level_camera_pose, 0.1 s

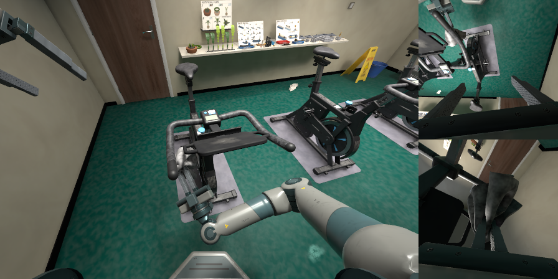R -118 511 335, -47 -36 81, -85 41 -32, 12. L -396 184 375, 12 88 45, -96 22 -18, 128. Base. Head 0 47. Camera 1510, 0 73 68, 100 0 0
R470628334453464581415541468012 L401546344512588545404522482128 B500500500 E500500

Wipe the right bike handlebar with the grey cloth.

R465633347454459579413535467006
